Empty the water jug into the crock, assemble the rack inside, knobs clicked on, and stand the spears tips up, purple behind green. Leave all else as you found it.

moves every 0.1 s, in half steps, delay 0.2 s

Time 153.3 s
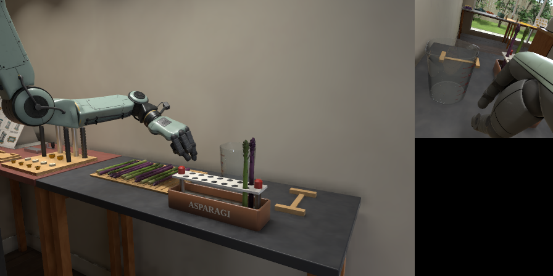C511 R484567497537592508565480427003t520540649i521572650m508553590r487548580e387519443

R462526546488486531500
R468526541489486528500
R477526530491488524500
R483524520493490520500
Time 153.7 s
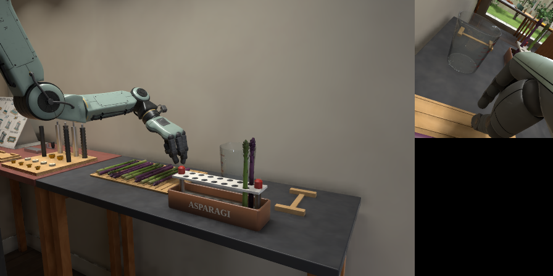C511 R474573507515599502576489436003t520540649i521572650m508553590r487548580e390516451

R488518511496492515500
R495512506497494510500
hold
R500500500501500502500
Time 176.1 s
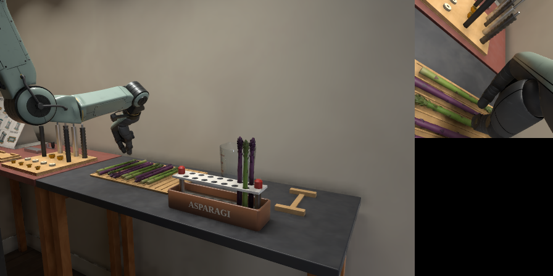C511 R416572541507599514424497565003t519540649i522572651m508552590r487549580e389516449

R479522516489492508500
R489514506495494506500
hold
R500500500
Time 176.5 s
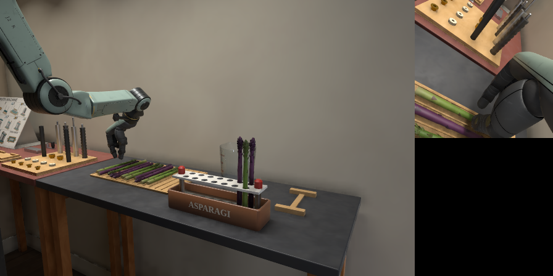C511 R408578546498600502419498559003t519540649i522572651m508552590r487549580e393512458

hold
hold
R499512506
R500522510500502500500
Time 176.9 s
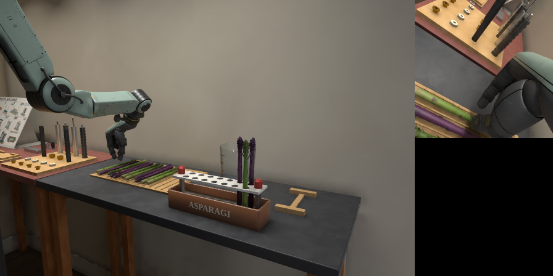C511 R408578546497600502419497558003t519540649i522572651m508552590r487549580e393512458

R502524509
R501522504
R501518502
R500514500
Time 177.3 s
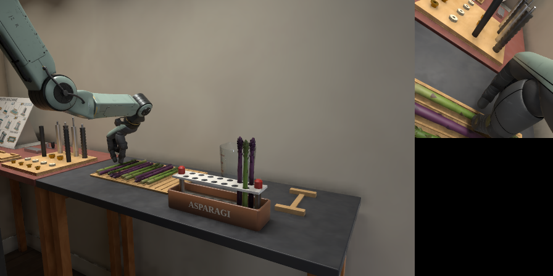C511 R408583547497600502419497559003t519540649i522572651m508552590r487549580e394511460

R505508496
R508502494
R505500496
R498502501
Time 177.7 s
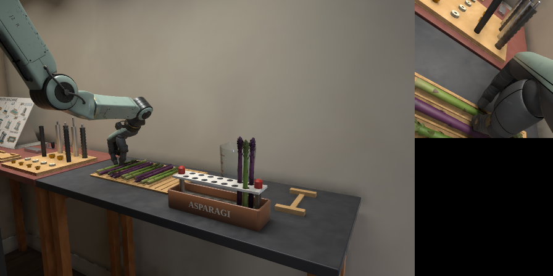C511 R409585547497600502419497559003t519540649i522572651m508552590r487549580e394511460

R497506502
R498508501
hold
hold
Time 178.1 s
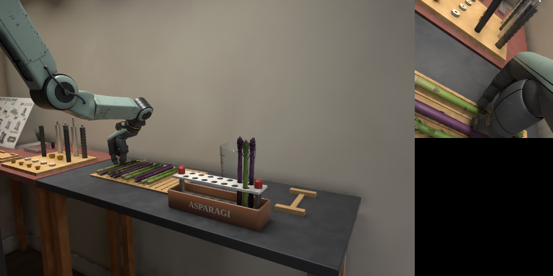C511 R409586547497600502419497559003t520540649i522572651m508552590r487549580e394511461

Rt500502500i500497500
Rt499505500i500494500
Ri500493500
Rt500506500
Rt500502500
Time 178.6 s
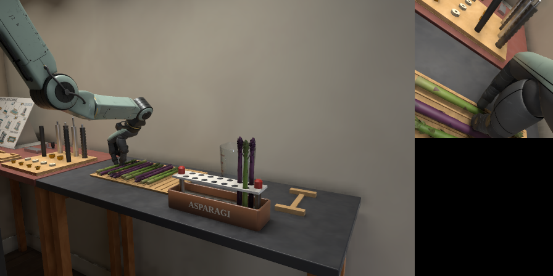C511 R409585547497600502419497559000t520541649i521570651m508552590r487549580e394511461

Rt500506498i501492497m500500498r500500499
Rt501508497i502490496m500499496r500500496
R500504500i502490497
R499498498t501506498m500500496r500500496
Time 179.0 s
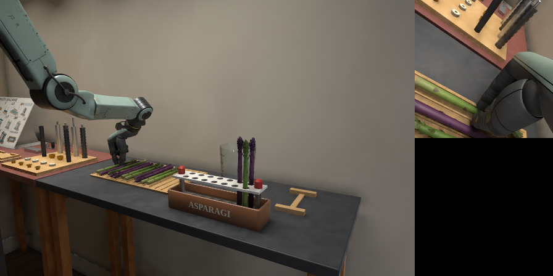C511 R409585547497600502419497559000t519543649i521569651m508552589r487549579e394511461

R497492500m500500496r500500497
R494488502m500500496r500500497
R489492506t501507498i501493497m500500496r500500497
R484500509
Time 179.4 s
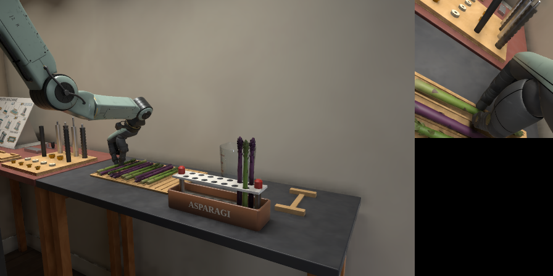C511 R409584547497600502419497559000t520543649i522567651m508552583r487549574e394511460

R489510508m500501497r500501498
R495516504t500506499i500495499m500501499
R499512498t500502500i500498500m500500501r500500501
Rt500499500i501500500
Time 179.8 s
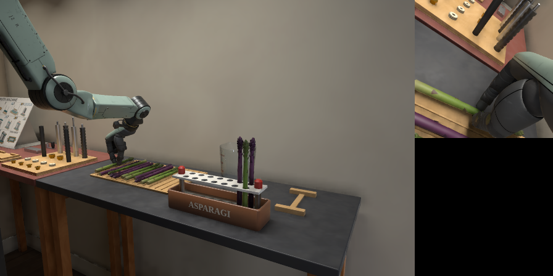C511 R406585549497600502419497559000t520543649i522567650m508552579r487549571e393511461

Ri501500500
R500508500t501499500i500501500
Rt501499500
Rt500498500i499501499
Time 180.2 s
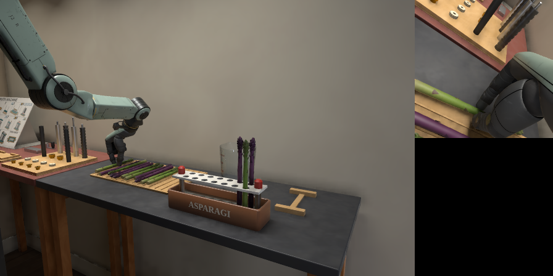C511 R406586549497600502419497559000t519542649i523568651m508552581r487549572e393511461

hold
Rt500501500i500496499m500500509r500499508
Rt501506499i501492498m500500507r500500506
Rt500507498i501491498m500501501r500501500
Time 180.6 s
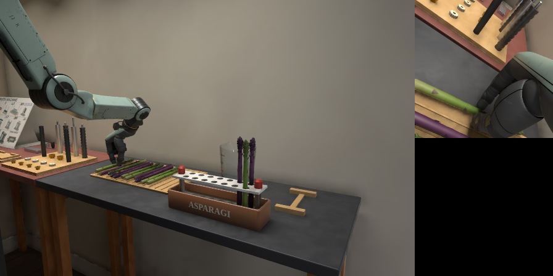C511 R406586549497600502419497559000t519541648i522569650m508552581r487549572e393511462

R499500498m500500496r500500496
R499494498r500500497
R500486500t501507498m500500496r500500497
R500478500m500500496r500500497
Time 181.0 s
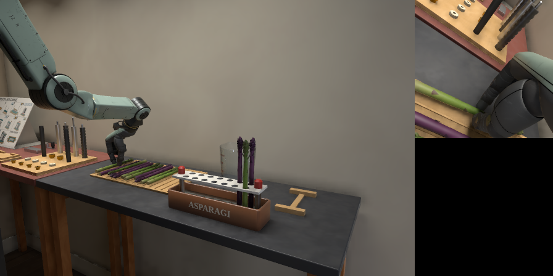C511 R406585549497600502419497559000t519542648i522567650m508552584r487549574e393511461

R500474500
R500474500m500501497r500501498
R500484500
hold
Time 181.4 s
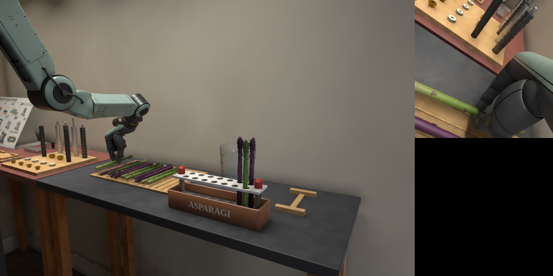C511 R406581549497600502419497559000t519542648i522567650m508552580r487549571e392512460

Rr499501499
hold
R502496499
R510486497503500500500
R524472495507502500500
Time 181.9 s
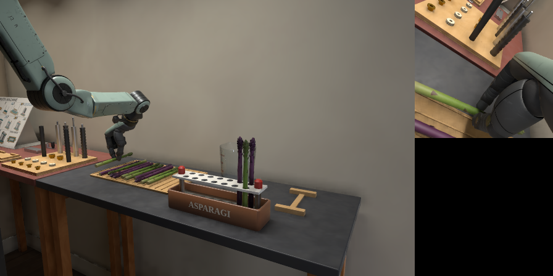C511 R406579549497600502419497559000t519542648i522567650m508553578r486551570e393512460

R543464488512504499500
R564462482515506496500
R582464476518508497500
R593468471519508496500
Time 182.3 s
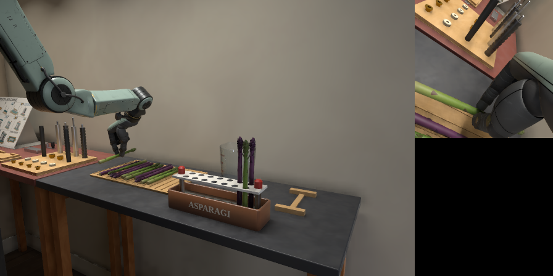C511 R413573547498600509421493561000t519542648i522567650m508553578r486551570e394513456

R596472465518508494500
R595476464517508492500
R594480459518508491500
R595480457518508491500
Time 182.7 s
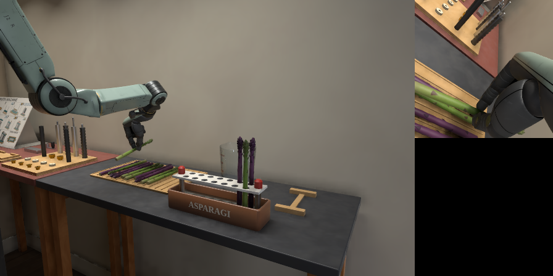C511 R434566541503597523424487564000t519542648i522567650m508553578r486551570e400513450

R592480453517510490500
R590478450518510487500
R587478443519510486500
R583478441519510486500
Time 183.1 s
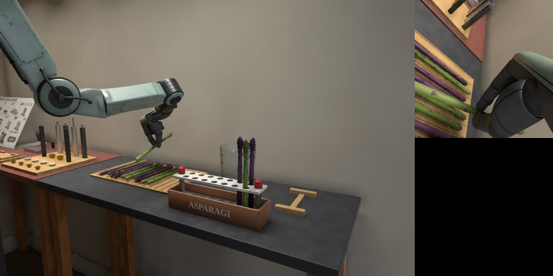C511 R455561532512592536428483567000t519542648i522567650m508553578r486551570e405514443

R579478436521512484500
R577476433520512483500
R572476429520514483500
R567474425520514480500
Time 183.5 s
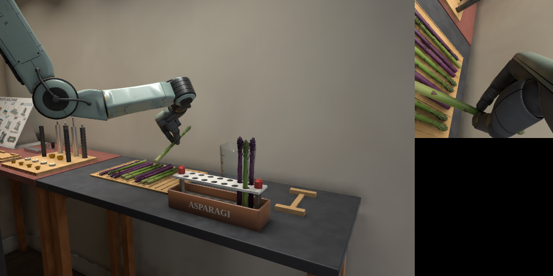C511 R474556518525584549431480570000t519542648i522567650m508553578r486551570e407514435

R560474420519514478500
R556470418519516478500
R551468414519516478500
R544468412518516477500
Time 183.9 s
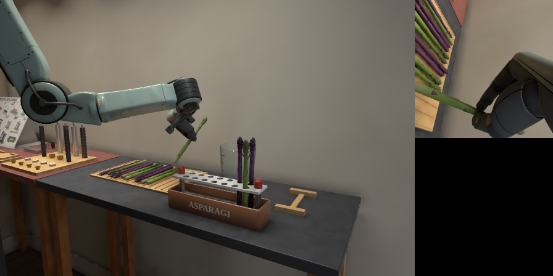C511 R489549502542570558436478573000t519542648i522567650m508553578r486551570e405516427

R537468410516518475500
R532468409516518475500
R528470407514518475500
R524472405512520476500
